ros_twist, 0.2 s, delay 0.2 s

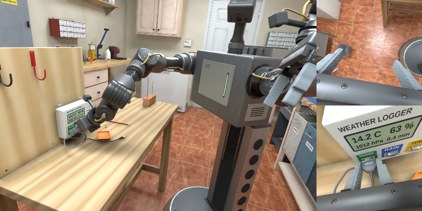R 712 -111 862, 57 -53 -63, -67 -74 1, 31. L 309 423 1150, 43 1 -90, -61 -73 -30, 110. Base. Camera 672 662 1242, -37 -87 -33, -93 36 8

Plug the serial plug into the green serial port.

right_twist: {linear: {x: -0.002, y: -0.002, z: 0.000}, angular: {x: 0.00, y: 0.00, z: 0.00}}
right_gripper: {position: 0.000}
left_twist: {linear: {x: 0.000, y: 0.000, z: 0.000}, angular: {x: 0.00, y: 0.00, z: 0.00}}
left_gripper: {position: 0.110}
cmd_vel: {linear: {x: 0.000, y: 0.000}, angular: {z: 0.00}}
